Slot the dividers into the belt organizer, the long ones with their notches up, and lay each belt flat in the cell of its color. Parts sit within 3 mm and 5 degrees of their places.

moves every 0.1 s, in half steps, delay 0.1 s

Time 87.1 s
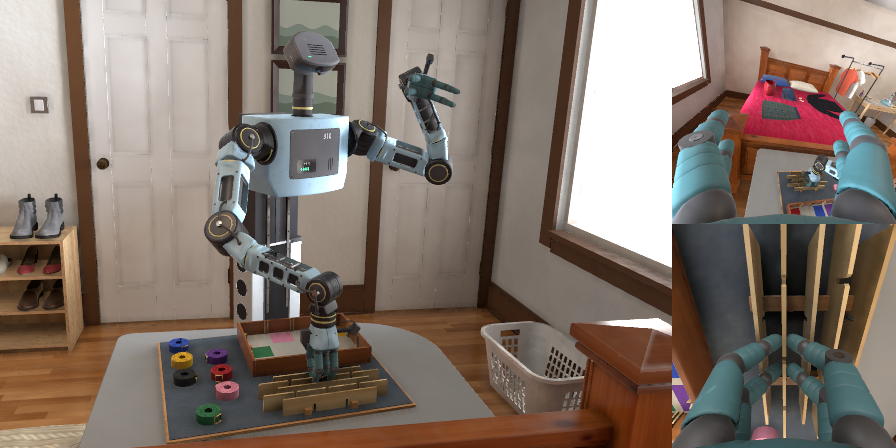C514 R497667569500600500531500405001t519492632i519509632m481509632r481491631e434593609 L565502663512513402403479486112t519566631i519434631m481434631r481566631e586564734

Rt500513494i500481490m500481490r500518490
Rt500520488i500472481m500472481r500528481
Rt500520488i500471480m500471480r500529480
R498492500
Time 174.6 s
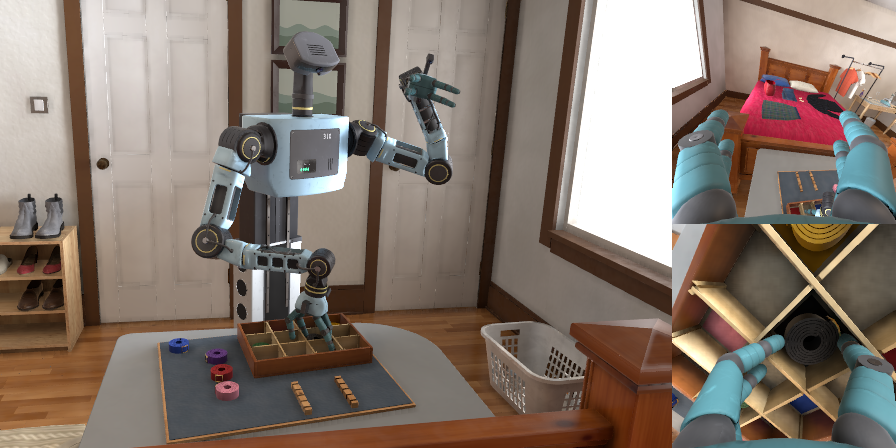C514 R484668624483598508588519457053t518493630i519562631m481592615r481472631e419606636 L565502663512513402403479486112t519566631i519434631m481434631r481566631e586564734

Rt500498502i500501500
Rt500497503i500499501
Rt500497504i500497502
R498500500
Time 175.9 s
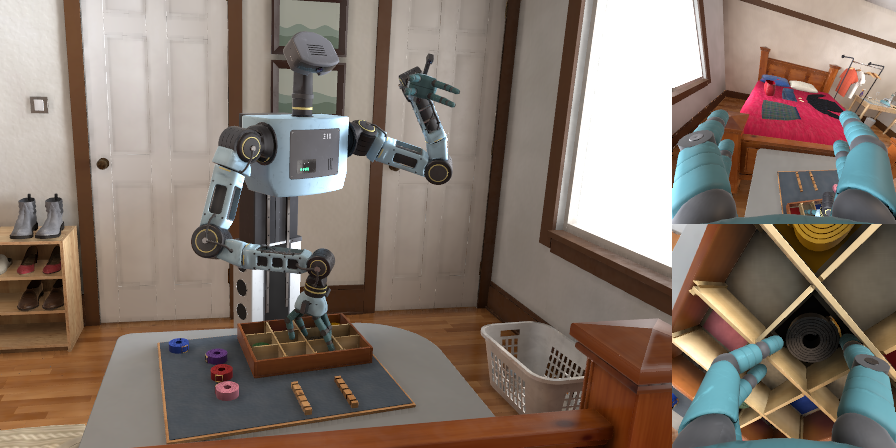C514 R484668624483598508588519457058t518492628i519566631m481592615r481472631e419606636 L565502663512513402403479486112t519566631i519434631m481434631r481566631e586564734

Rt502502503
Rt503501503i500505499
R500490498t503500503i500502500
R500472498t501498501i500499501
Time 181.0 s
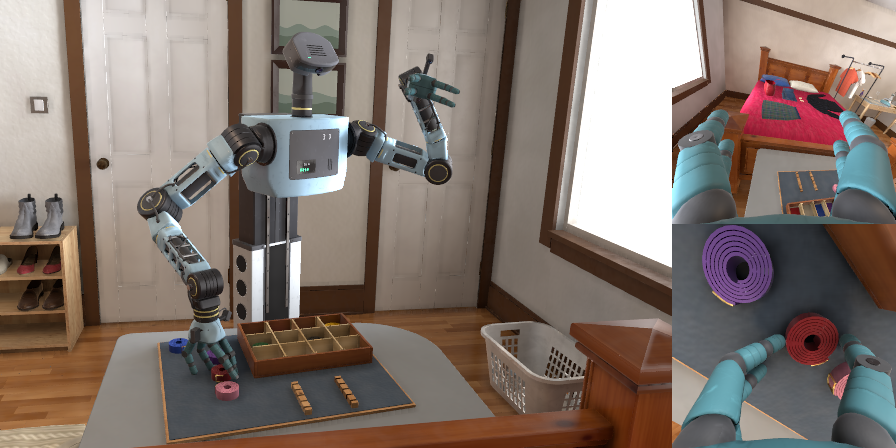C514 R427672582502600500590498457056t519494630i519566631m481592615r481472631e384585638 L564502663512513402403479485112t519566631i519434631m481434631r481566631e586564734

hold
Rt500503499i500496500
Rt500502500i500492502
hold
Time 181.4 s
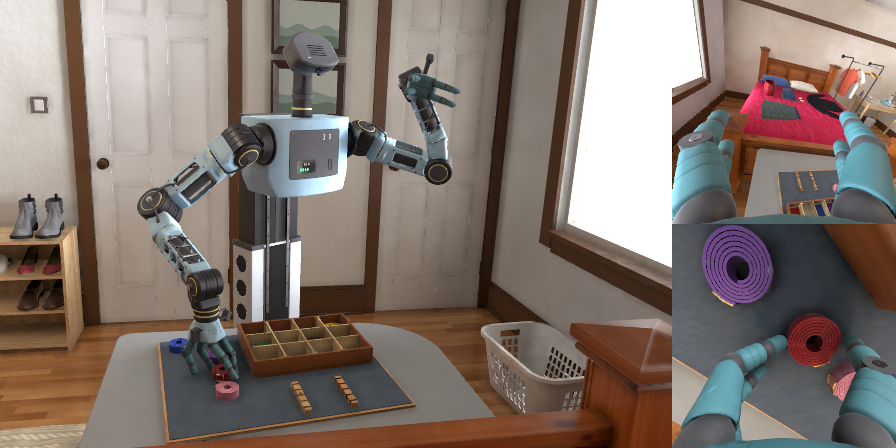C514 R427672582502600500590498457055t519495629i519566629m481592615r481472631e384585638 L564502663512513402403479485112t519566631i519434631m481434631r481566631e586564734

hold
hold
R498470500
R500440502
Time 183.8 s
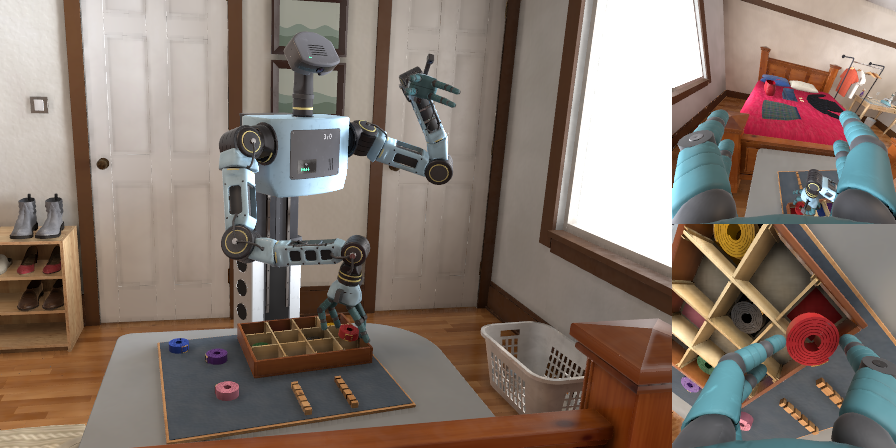C514 R507655612483598508588519457054t519494630i519565629m481592615r481472631e441604626 L565502663512513402403479485112t519566631i519434631m481434631r481566631e586564734

hold
hold
hold
hold
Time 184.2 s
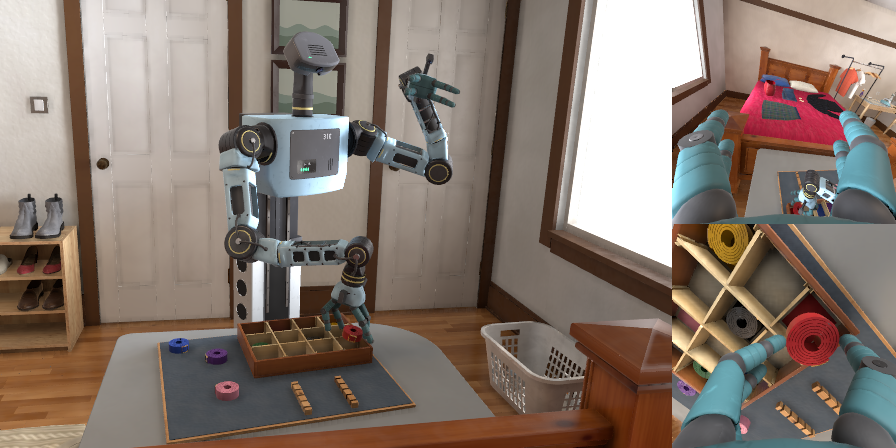C514 R508655613483598508588518457054t519494630i519565629m481592615r481472631e443604627 L565502663512513402403479486112t519566631i519434631m481434631r481566631e586564734

hold
hold
R496500500
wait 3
R498520500
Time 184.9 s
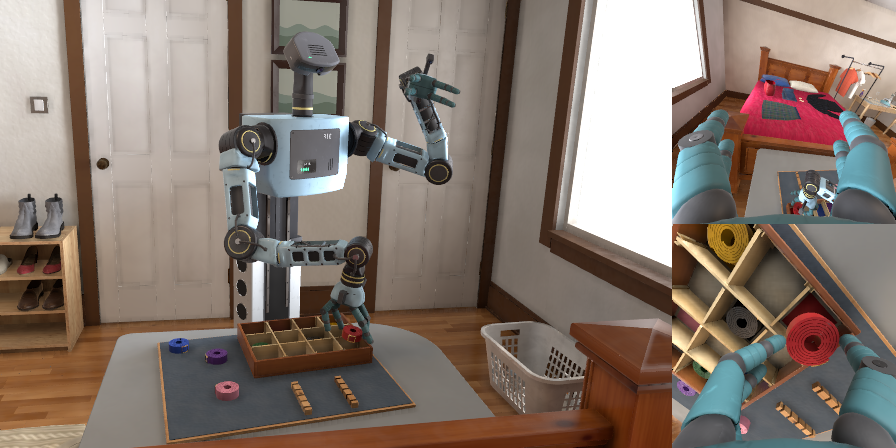C514 R508656613483598508588518457054t519494630i519565629m481592615r481472631e443604627 L565502663512513402403479486112t519566631i519434631m481434631r481566631e586564734

R498542500
R498554502
R498552502500498500500
R498540502t500501500i500498502
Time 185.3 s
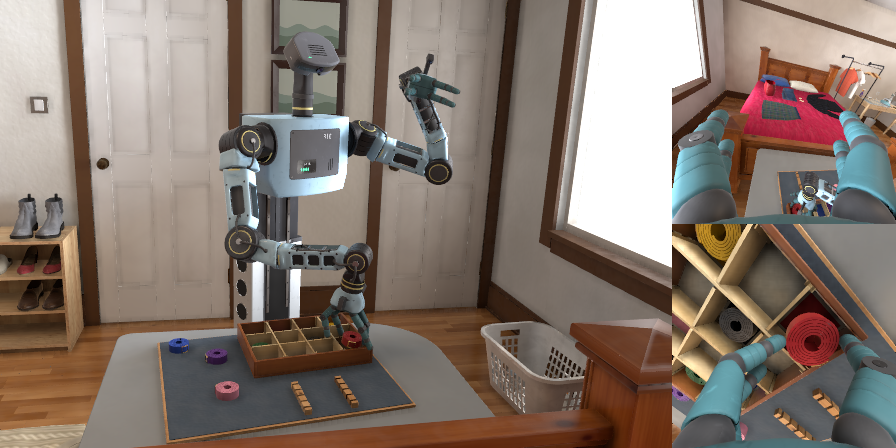C514 R508662613483598508588519457054t519494630i519565630m481592615r481472631e443605628 L565502663512513402403479485112t519566631i519434631m481434631r481566631e586564734

R498530500i500496503
R498520500
R496512500i500495503
Rt500503499i500493503
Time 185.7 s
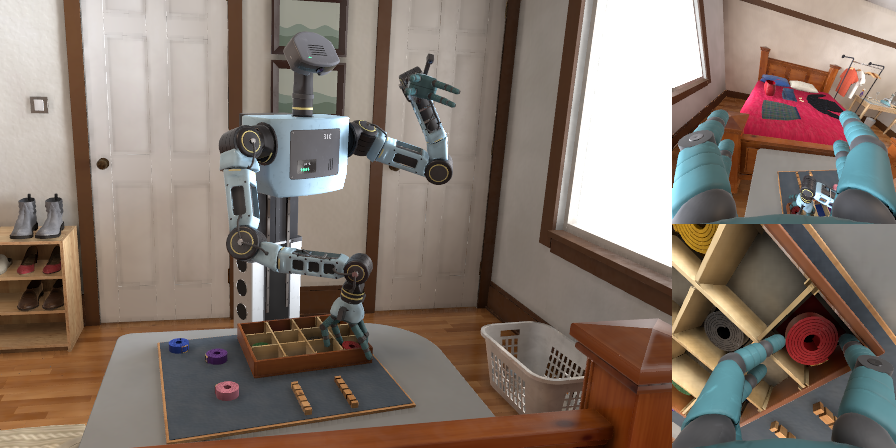C514 R508667613483598508588519457055t519494631i519565631m481592615r481472631e444605628 L565502663512513402403479485112t519566631i519434631m481434631r481566631e586564734

R498502500t500504498i500492503
R498502500
hold
hold
Rt500499501i500504499
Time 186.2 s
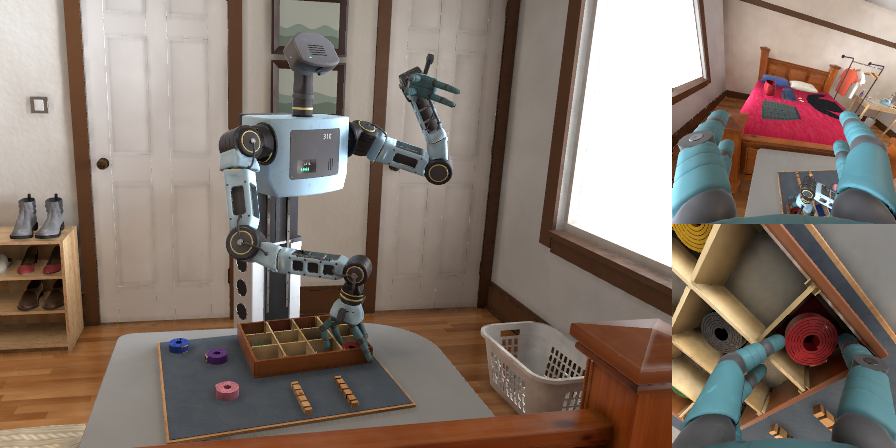C514 R508668613483598508589518457054t519494630i519564632m481592615r481472631e444605629 L565502663512513402403479486112t519566631i519434631m481434631r481566631e586564734

hold
Rt500498501i500504499
Ri500505498
Ri500506498
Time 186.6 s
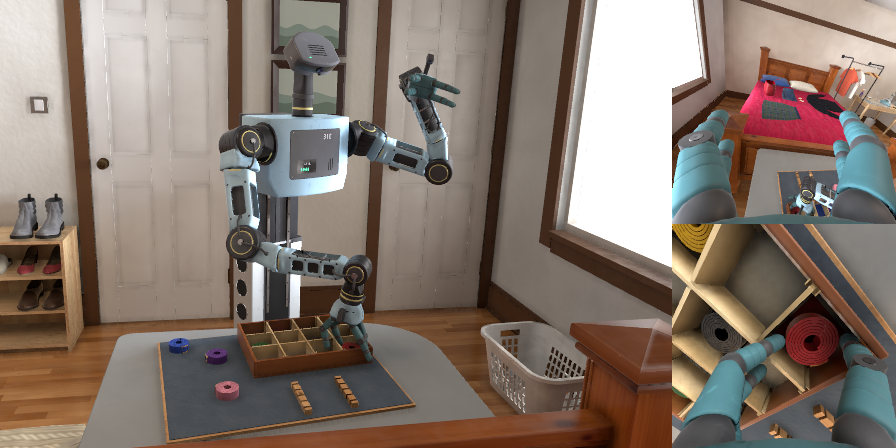C514 R508668613483598508589519457057t519493631i519567631m481592615r481472631e444605629 L565502663512513402403479486112t519566631i519434631m481434631r481566631e586564734

Rt500498500i500506497
Ri500507497
Ri500505497
Rt500497500i500504497
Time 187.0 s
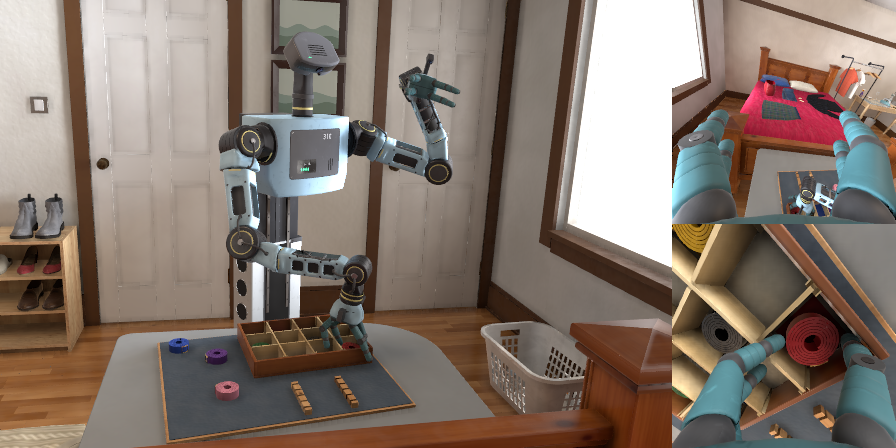C514 R508668613483598508589519457058t519493630i519567631m481592615r481472631e444605629 L565502663512513402403479486112t519566631i519434631m481434631r481566631e586564734

Rt499497501
hold
Rt499498502i500506497
Rt500498503i500506498
R498500498500500500500t500499502i500503499
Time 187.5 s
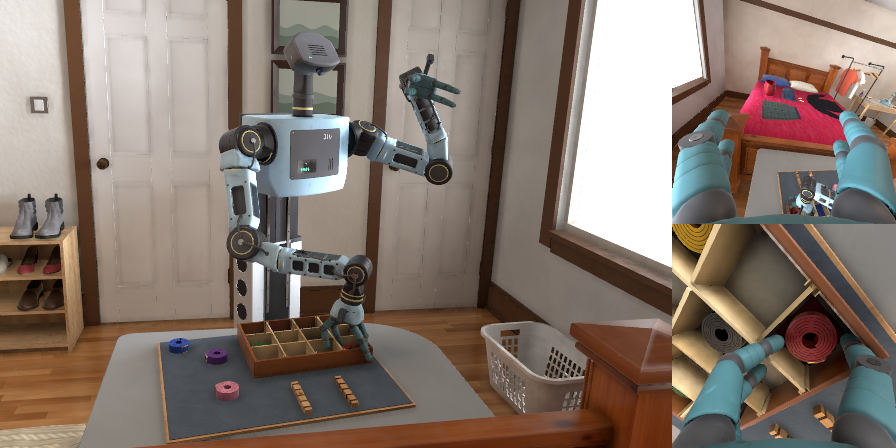C514 R508668613483598508588519457058t518493631i519567630m481592615r481472631e444605629 L565502663512513402403479486112t519566631i519434631m481434631r481566631e586564734

Ri500501500
Rt501500500i500500501
Rt501501499i500499501
R496492500t501502498i500500501
R496472500t500502497i500502499
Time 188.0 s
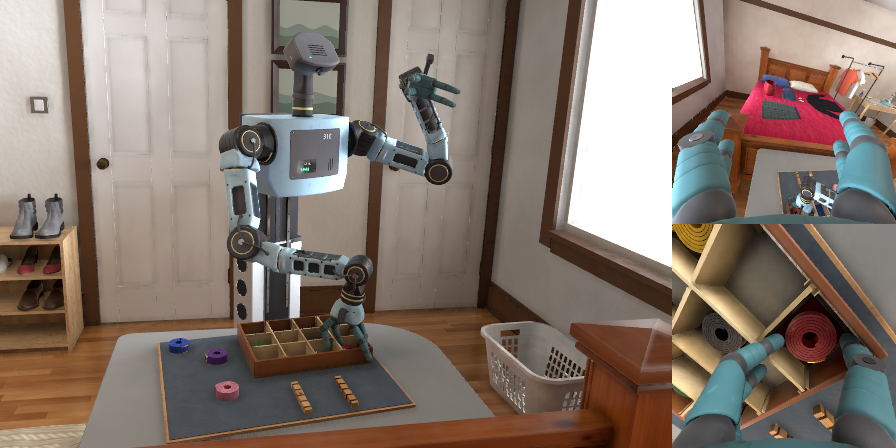C514 R508668613483598508588519457056t519493631i519566632m481592615r481472631e444605628 L565502663512513402403479486112t519566631i519434631m481434631r481566631e586564734

R498448500t500500498i500504498
R498424500t499499500i500504497
R486422500500504500500i500505497
R464432498498510498500i500506496
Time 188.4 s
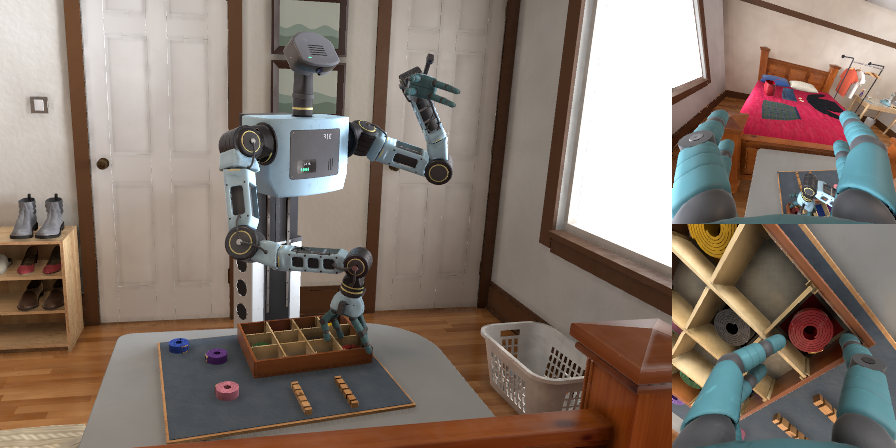C514 R508659613483598508589519457058t519494629i519568631m481592615r481472631e442604627 L565502663512513402403479486112t519566631i519434631m481434631r481566631e586564734

R429456498498518496500t500500501i500502499
R395478497496526497500i500498501
R371494495493532495500
R359502497493536495500
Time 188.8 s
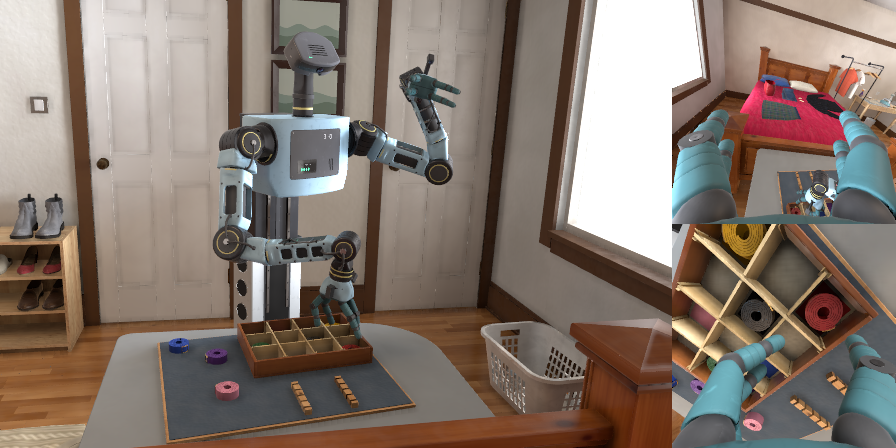C514 R499652612486599508585516450061t518493630i519571629m481592615r481472631e433605628 L565502663512513402403478486112t519566631i519434631m481434631r481566631e586564734

R355504497493538495500i500498501
R354504495493538495500
R354504495493536495500
R354504495494536497500
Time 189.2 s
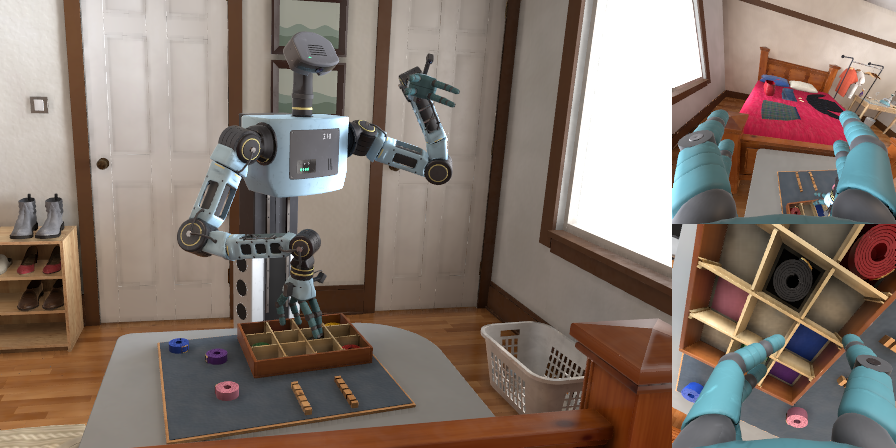C514 R472653611492600506571510430058t519494631i519568630m481592615r481472631e402600637 L564502663512513401403479486112t519566631i519434631m481434631r481566631e586564734

R357504497492536497500e384432572
R359504497491536495500e398430587
R359506497491536495500
R357506497493536495500
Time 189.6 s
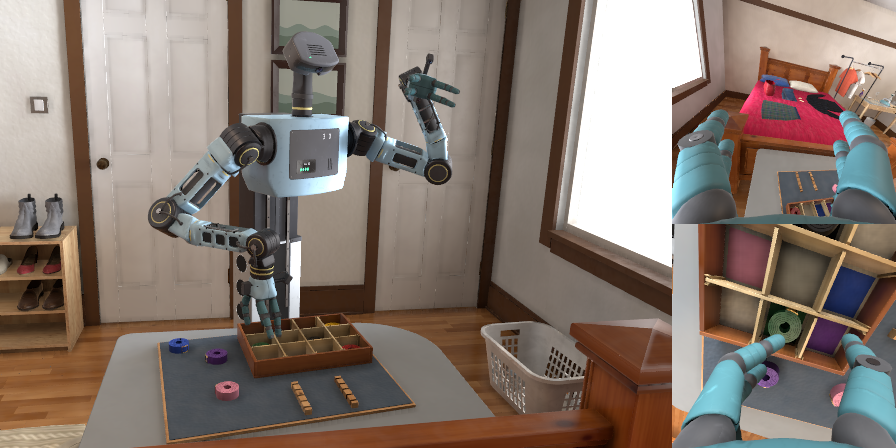C514 R449653611497600503555504416058t519494631i519568630m481592615r481472631e384588650 L564502663512513401403479486112t519566631i519434631m481434631r481566631e586564734

R363516496494534497500
R374532495494532497500e489472608
R401552498494524499500e522508600
R436564500496516500500e537530574
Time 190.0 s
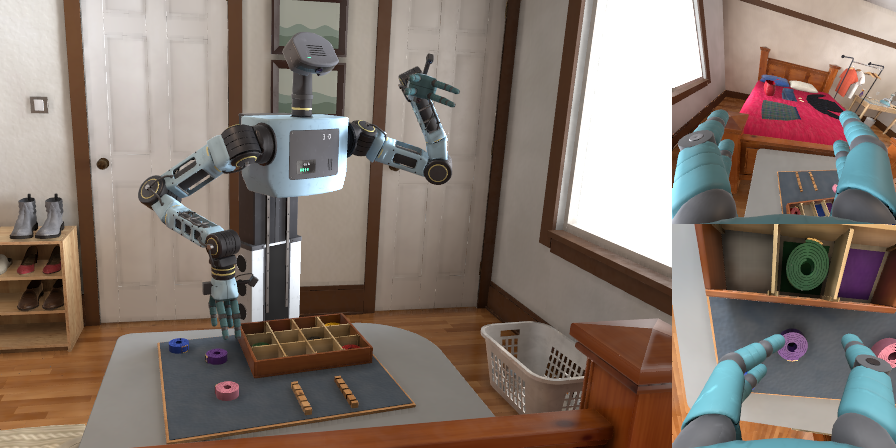C514 R427657610501600500538500407058t519494631i519568630m481592615r481472631e379581668 L564502663512513402403479486112t519566631i519434631m481434631r481566631e586564734

R468558504
R490538503498504500500
hold
hold
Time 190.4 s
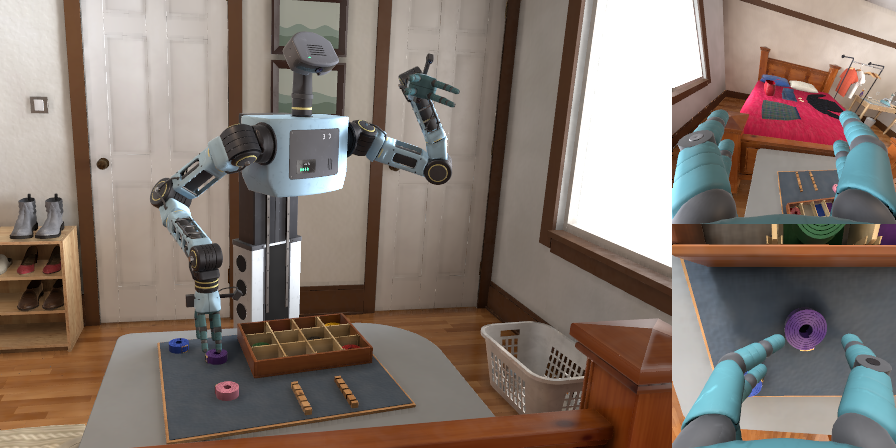C514 R421665610501600499533499406058t519494631i519568630m481592615r481472631e383584672 L565502663512513402403479486112t519566631i519434631m481434631r481566631e586564734

hold
hold
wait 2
R502500502
hold
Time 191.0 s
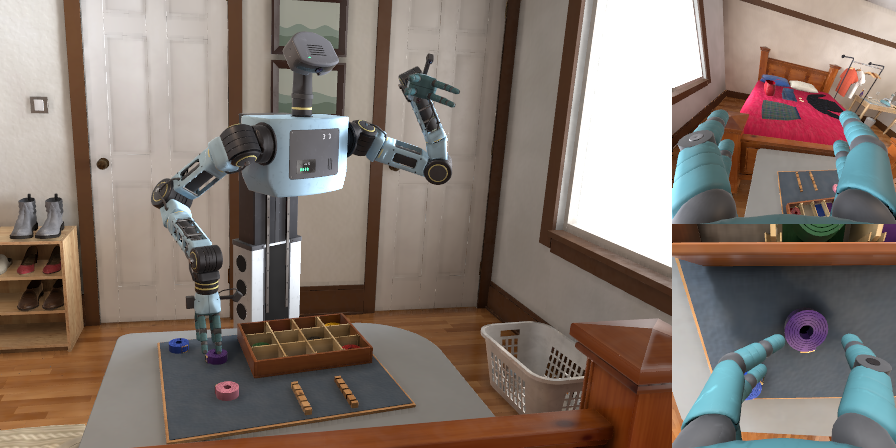C514 R421665610501600498533498405058t519494631i519568630m481592615r481472631e383585672 L564502663512513402403479486112t519566631i519434631m481434631r481566631e586564734

hold
hold
R500514502
R500528502
R500536502
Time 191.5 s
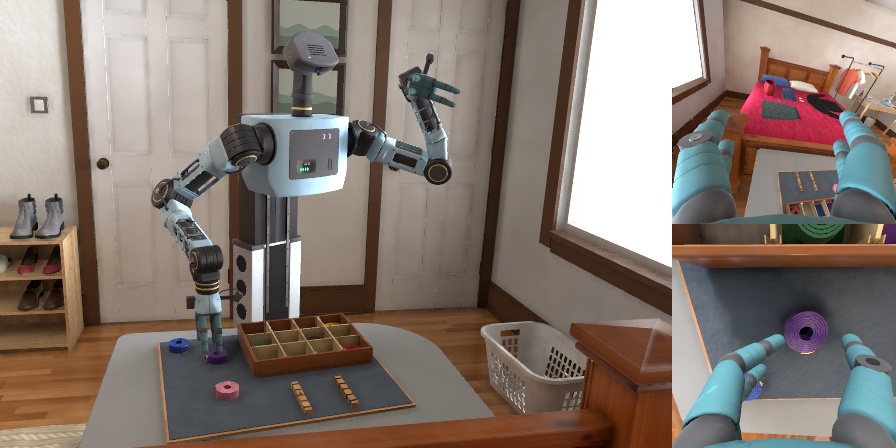C514 R421666610501600498533498405058t519494631i519568630m481592615r481472631e384585672 L564502663512513402403479486112t519566631i519434631m481434631r481566631e586564734

R498534502
R498522502
hold
hold
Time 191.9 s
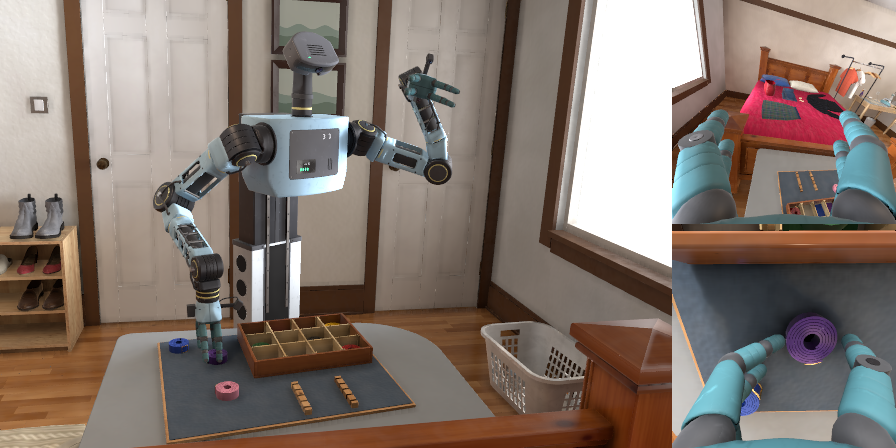C514 R421672610501600498533498405058t519494631i519568630m481592615r481472631e385587672 L564502663512513402403479486112t519566631i519434631m481434631r481566631e586564734

hold
Rt500501499i500497500
hold
Ri500496501
Ri500495501
Rt500501500i500493502
Rt500502500i500492502
Rt500503499i500492502
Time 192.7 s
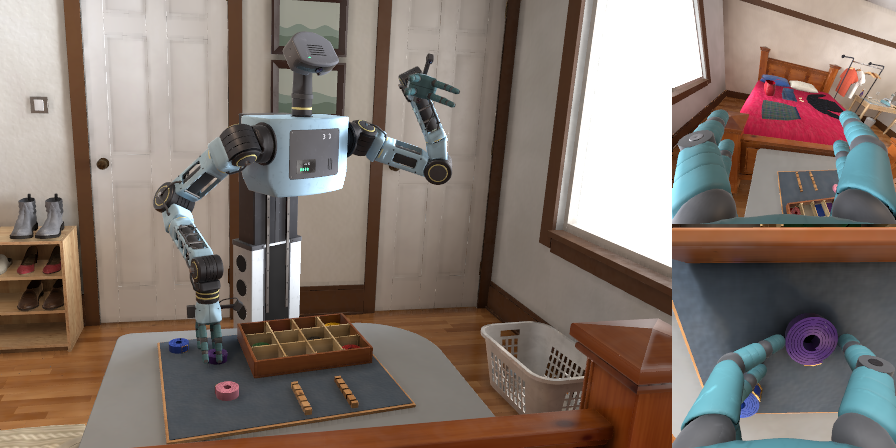C514 R421672610501600498533498405054t519493630i519564631m481592615r481472631e385587672 L564502663512513402403479486112t519566631i519434631m481434631r481566631e586564734

Rt500505499i500492503
Rt500506498
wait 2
R500470500
R502438500
R510408499502506500500
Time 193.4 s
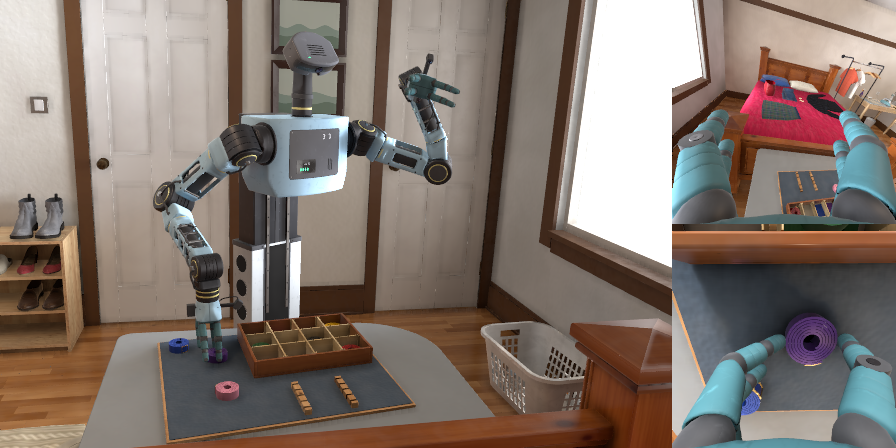C514 R421668610501600498533498405053t519495631i519564631m481592615r481472631e384585672 L564502663512513402403479485112t519566631i519434631m481434631r481566631e586564734

R522398497504514500500
R543422493508524499500
R561456491510534501500
R575484487512542501500
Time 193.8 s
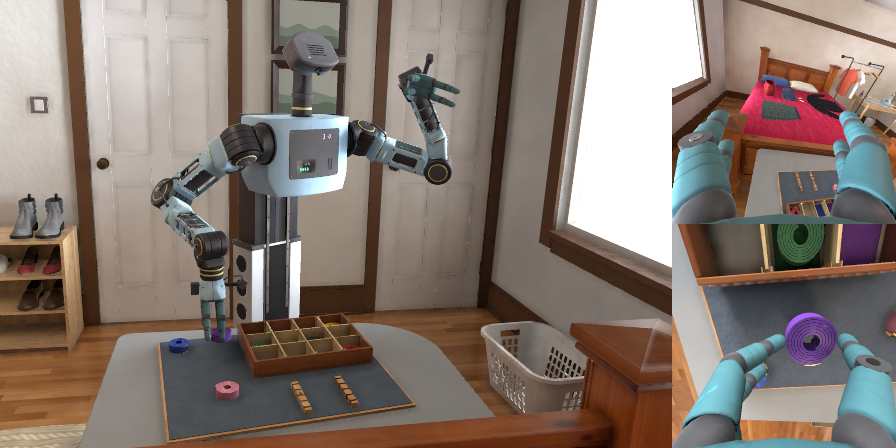C514 R426655609501600500524500403053t519495631i519564631m481592615r481472631e383584672 L564502663512513402403479486112t519566631i519434631m481434631r481566631e586564734

R579494486512546501500
R579498486514546498500
R579498488514546498500
R579498488512546499500
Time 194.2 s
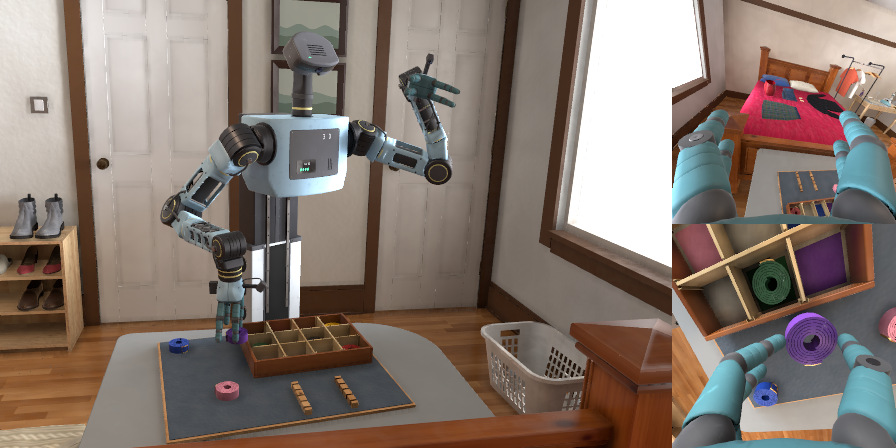C514 R439654607502600508498508400053t519495631i519564631m481592615r481472631e391595665 L565502663512513402403479485112t519566631i519434631m481434631r481566631e586564734

R579498486512546499500
R579498486512544499500
R577498487512542499500
R566504492510536499500
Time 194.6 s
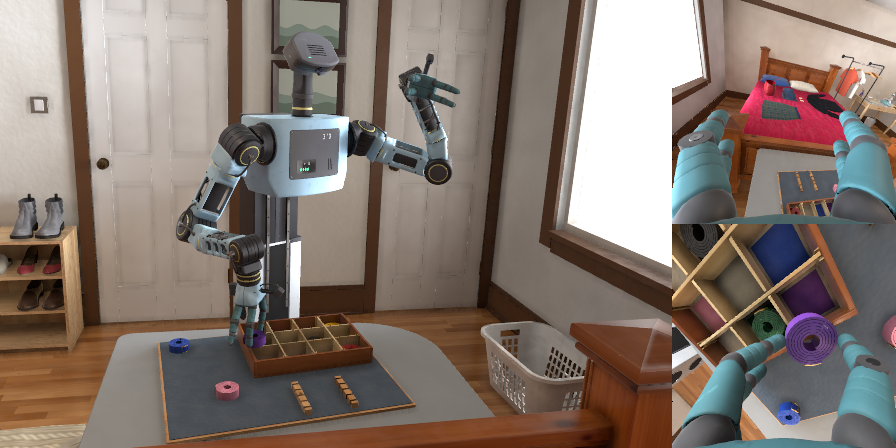C514 R452654605505599514472515405053t519495631i519564631m481592615r481472631e403603659 L565502663512513402403479485112t519566631i519434631m481434631r481566631e586564734

R548512494506528499500
R528512497504518498500
hold
hold
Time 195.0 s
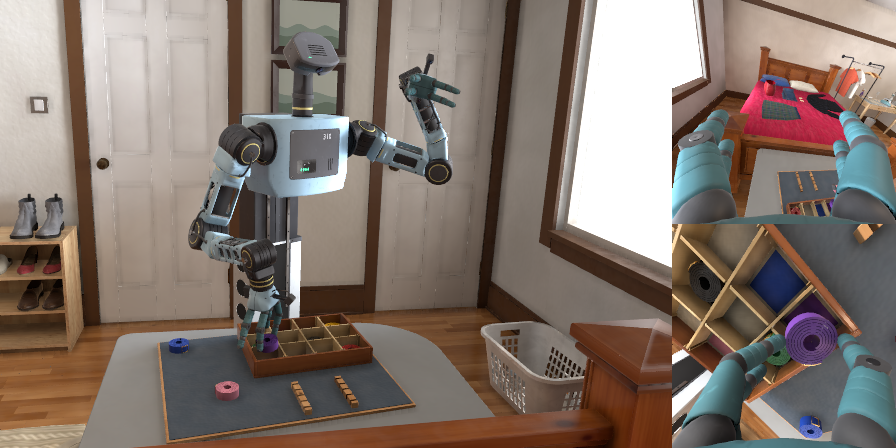C514 R461655604508598518457520412053t519495631i519564631m481592615r481472631e413608657 L565502663512513402403479485112t519566631i519434631m481434631r481566631e586564734

hold
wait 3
R496500502
hold
hold
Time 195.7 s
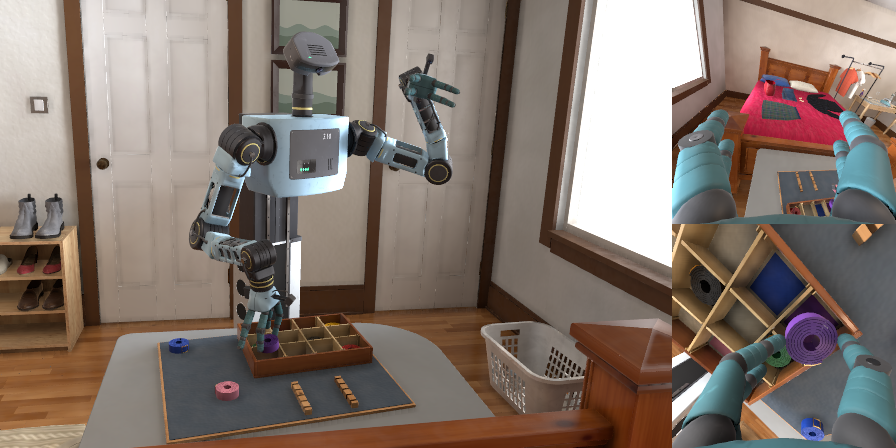C514 R461656604509598518457520412053t519495631i519564631m481592615r481472631e413607657 L565502663512513402403479486112t519566631i519434631m481434631r481566631e586564734

R498498500
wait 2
R498520500500500502500
R498540500
R498552500
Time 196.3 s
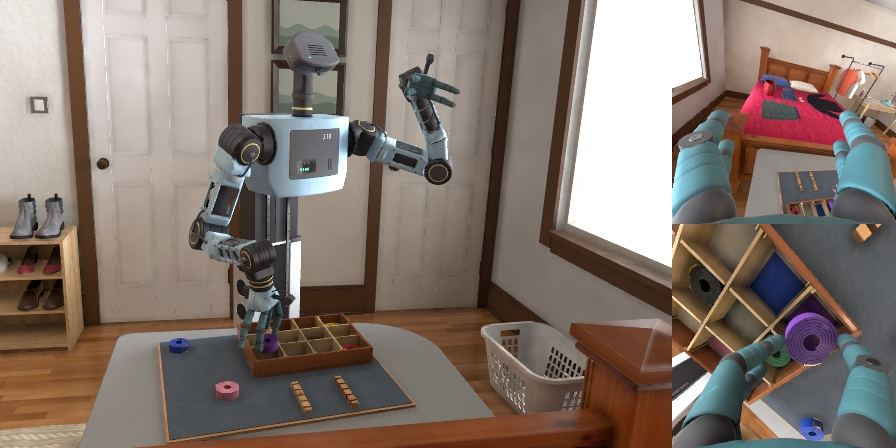C514 R460656604509598518457520412053t519495631i519564631m481592615r481472631e413607657 L565502663512513402403479486112t519566631i519434631m481434631r481566631e586564734

R498550500
R498540502
R498530502498500500500
R498520502
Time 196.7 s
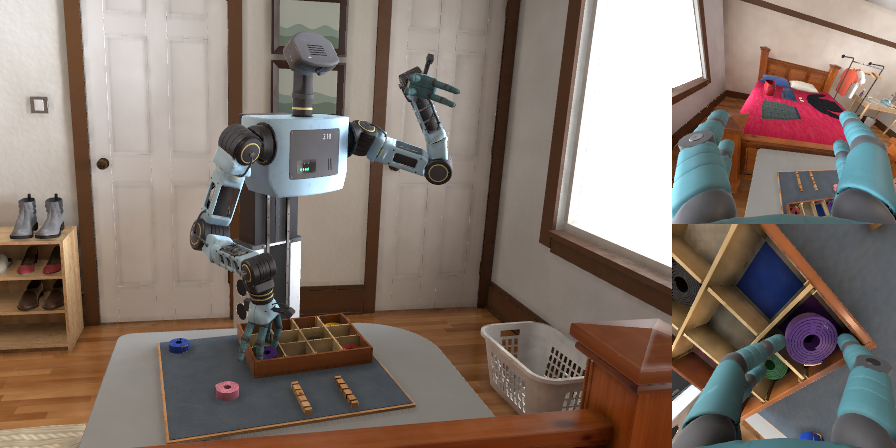C514 R460665603508598518457520412053t519495631i519564631m481592615r481472631e413608657 L565502663512513402403479486112t519566631i519434631m481434631r481566631e586564734

R498514502
hold
hold
hold
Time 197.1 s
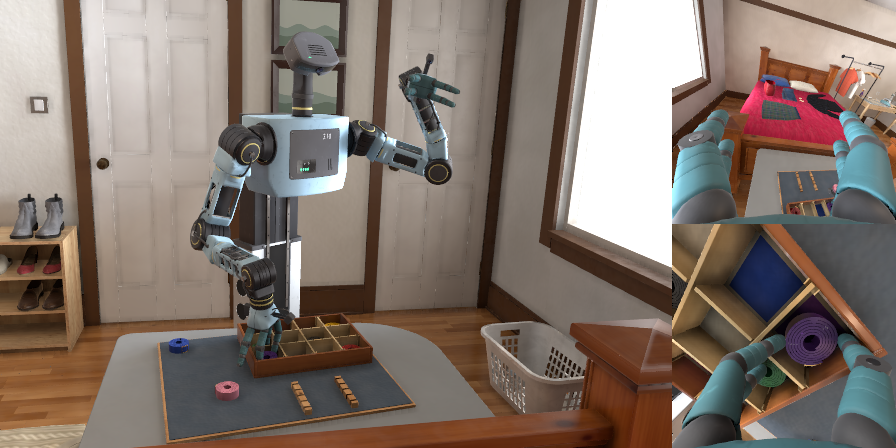C514 R460667604508598517457519412053t519495631i519564631m481592615r481472631e413608657 L565502663512513402403479486112t519566631i519434631m481434631r481566631e586564734

hold
Rt500497500i500503500
Rt500496500i500502500
Rt500496499i500502500
Ri500504499
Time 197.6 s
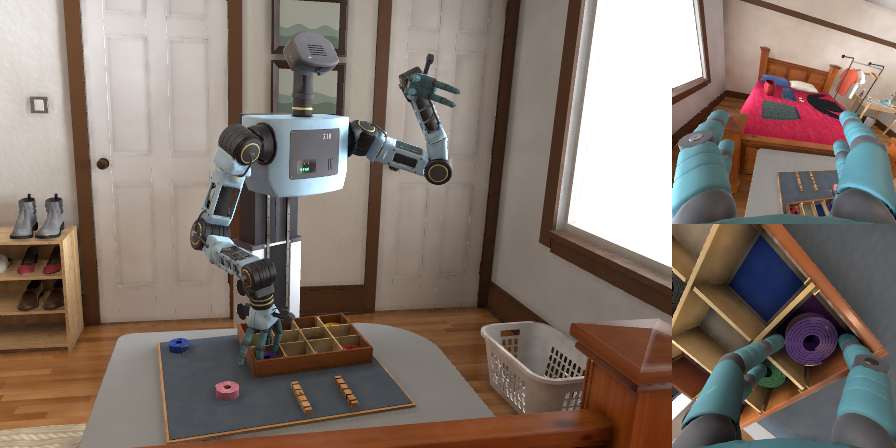C514 R460668604508598517457518412056t519493630i519565631m481592615r481472631e413608658 L565502663512513402403479486112t519566631i519434631m481434631r481566631e586564734

Rt500499500i500504498
Rt500500501i500505497
Rt500502503
Rt500504502i500505497
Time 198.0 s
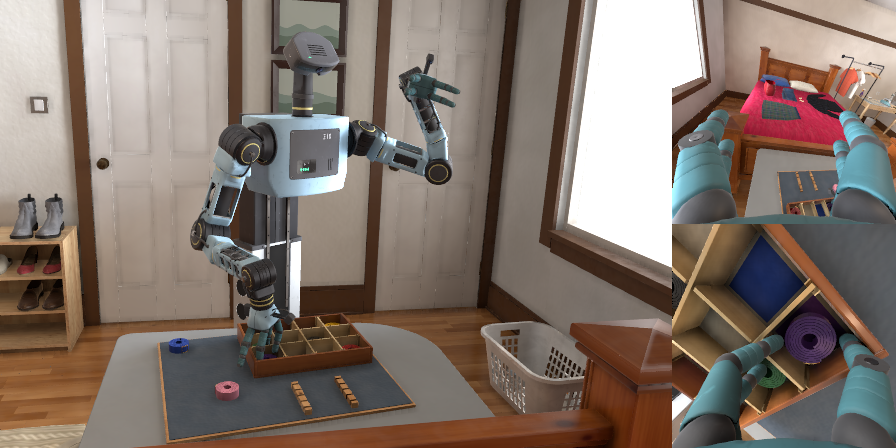C514 R460668604508598517457519412058t519492630i519566631m481592615r481472631e413608657 L565502663512513402403479486112t519566631i519434631m481434631r481566631e586564734

R498500500t500504502
hold
Rt500499499
Ri500502500
